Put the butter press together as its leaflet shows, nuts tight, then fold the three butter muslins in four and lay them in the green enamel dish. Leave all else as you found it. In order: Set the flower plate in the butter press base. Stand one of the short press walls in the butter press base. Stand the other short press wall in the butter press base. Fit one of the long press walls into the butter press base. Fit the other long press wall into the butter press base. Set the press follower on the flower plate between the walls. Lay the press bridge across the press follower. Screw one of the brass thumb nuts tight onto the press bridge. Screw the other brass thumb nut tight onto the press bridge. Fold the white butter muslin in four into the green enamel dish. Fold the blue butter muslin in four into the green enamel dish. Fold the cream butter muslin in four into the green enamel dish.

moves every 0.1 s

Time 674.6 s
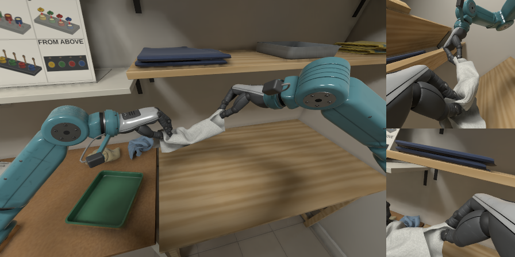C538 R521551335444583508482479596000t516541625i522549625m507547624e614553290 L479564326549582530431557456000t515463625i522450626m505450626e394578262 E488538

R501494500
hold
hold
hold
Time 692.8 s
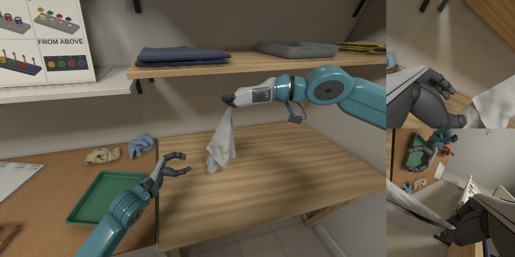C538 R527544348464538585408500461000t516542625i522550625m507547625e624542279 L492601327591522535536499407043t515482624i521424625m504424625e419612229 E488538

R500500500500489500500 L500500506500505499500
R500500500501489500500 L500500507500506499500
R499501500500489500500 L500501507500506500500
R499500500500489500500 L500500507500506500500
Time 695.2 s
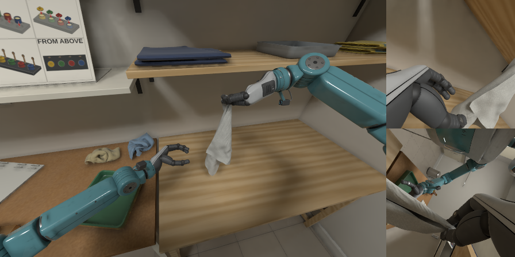C538 R525544347425538554442500419000t516542625i522550625m507547624e615547290 L492601335598518508508500400043t515482624i521424625m504424625e398590255 E488538

hold
hold
hold
L503500502500502499500t500497500i500503500m500503500
L506501504500503499500t500495500i500505500m500505500
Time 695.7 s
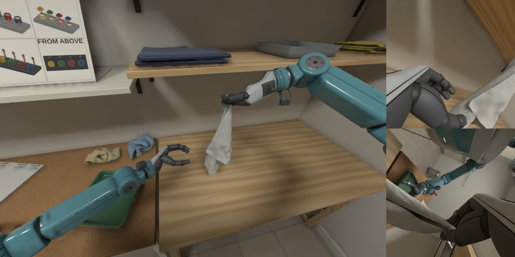C538 R525544347425538554442500419000t516542625i522550625m507547624e615547290 L493601336598517507507500400042t515482624i521424625m504425625e398588256 E488538

L509501507500504498500m500505500
L512501508500505498500t500496500i500504500m500505500
L513501510500506497500t500496500i500504500m500505500
L514502511500506497500t500496500i500504500
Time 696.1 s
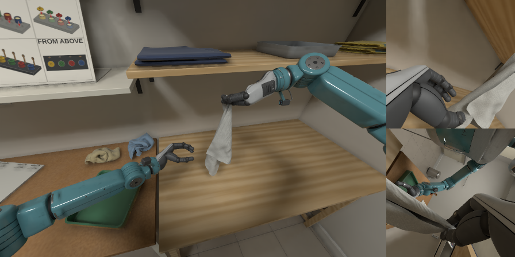C538 R525544347425538554442500419000t516542625i522550625m507547624e615547290 L497601339599514500500500400031t515476624i521430625m504431625e399578267 E488538

L515501512500507497500i500502500m500501500
L516502511500507498500t501488497i500508498m500504499
L517501509500506498500t500497500i500502500m500501500
L519502507499505498500t500492498i500505499m500503499
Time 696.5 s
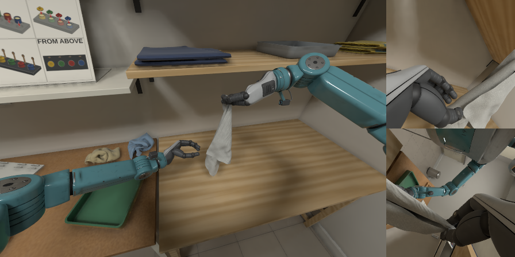C538 R525544347425538554442500419000t516542625i522550625m507547624e615547290 L504601343599510490490500401017t516468623i521437624m504435625e408569278 E488538

L520502504t499505501i500497501m500498500
L520502501500501500500
L518502499m500498501
L515501498
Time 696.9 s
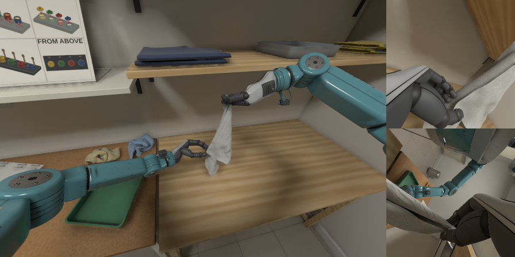C538 R525544347425538554442500419000t516542625i522550625m507547624e615547290 L512602344599509487487500401023t515472624i521434625m504433625e416570281 E488538

L511501498500500500500
L508501499
L504500500
L501500500
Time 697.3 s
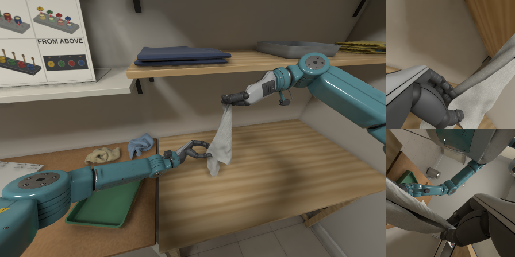C538 R525544347425538554442500419000t516542625i522550625m507547624e615547290 L516602343599509487487500401024t515473624i521434625m504433625e418571281 E488538

hold
hold
hold
hold
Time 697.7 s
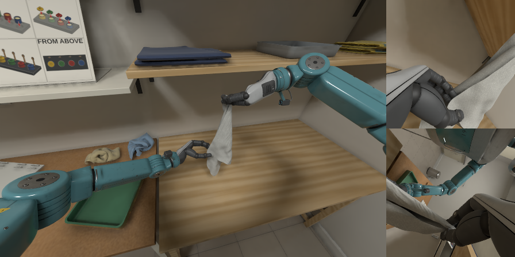C538 R525544347425538554442500419000t516542625i522550625m507547624e615547290 L516602343599509487487500401024t515473624i521434625m504433625e418571281 E488538

hold
hold
hold
hold
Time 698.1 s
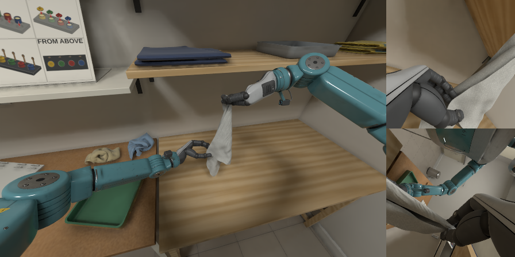C538 R525544347425538554442500419000t516542625i522550625m507547624e615547290 L516602343599509487487500401024t515473624i521434625m504433625e418571281 E488538

hold
hold
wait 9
L500501499t500496500i500504500m500505500
L501501498
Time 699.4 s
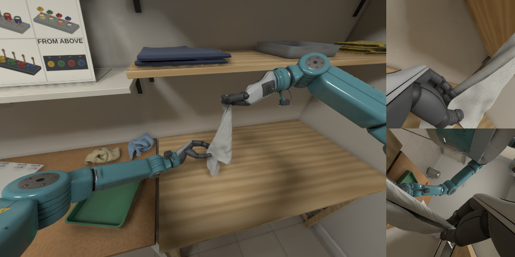C538 R525544347425538554442500419000t516542625i522550625m507547624e615547290 L516603343599509487487500401021t515471624i521435625m504435626e418571281 E488538

L501501497t500496500i500505500m500505500
L501501498t500496500i500505500m500506500
L500501499i500505500m500505500
Lt500497500i500505500m500506500
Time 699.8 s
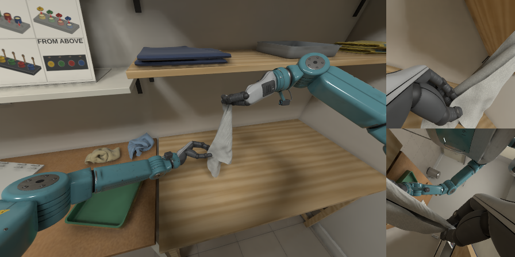C538 R525544347425538554442500419000t516542625i522550625m507547624e615547290 L516603342599509487487500401010t515467624i521441625m504442626e418572281 E488538

Lt500497500i500505500m500506500
Lt500496500i500505500m500506500
Lt500496500i500505500m500506499
Lt500496500i500506499m500506499
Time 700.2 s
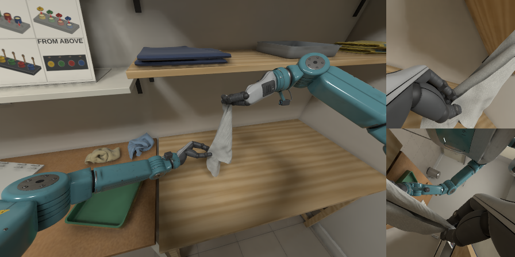C538 R525544347425538554442500419000t516542625i522550625m507547624e615547290 L516603342599509487487500401000t515463624i521447626m504449625e418572281 E488538

Lt500496500i500506499m500505500
Lt500496500i500505499
Lt500494500i500505499
Lt500496499i500502499
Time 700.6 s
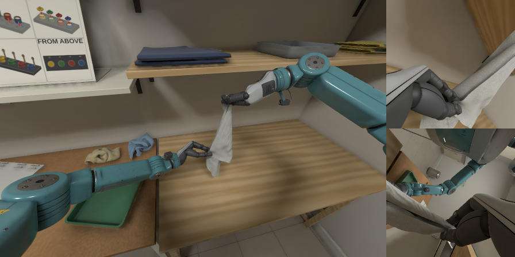C538 R525544347425538554442500419000t516542625i522550625m507547624e615547290 L516603342599509487487500401000t515463626i522449626m504452626e418572281 E488538

Lt501485495i499510496m500506497
Lt503474489i498517493m501509495
Lt504466484i497521490m501511493
hold
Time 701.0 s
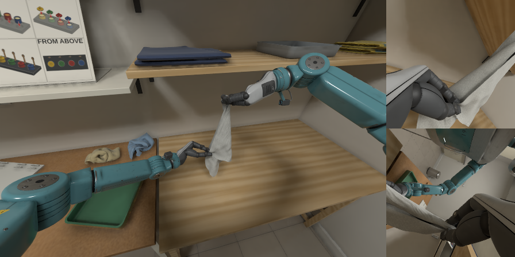C538 R525544347425538554442500419000t516542625i522550625m507547624e615547290 L516603342599509487487500401000t513462625i520452625m505454625e418572281 E488538

hold
hold
R500500501498502500500 L498500500500500501500
R501501501496504501500 L495499500501499503500
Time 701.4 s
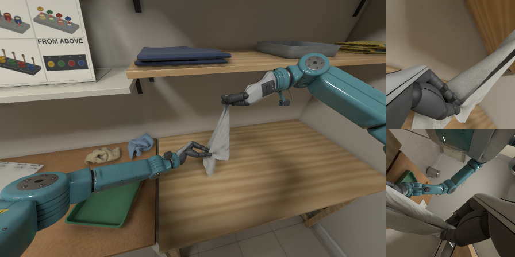C538 R525544347426539555440498420000t516542625i522550625m507547624e615547290 L515603342599510487487500401000t513461625i521454624m504454625e417572281 E488538

R502502502494505502500 L492498500501499504500
R503503502492507502500 L491497500501498505500
R504504503491509503500 L489496501502498507500
R504505504490510503500 L488496500502498508500
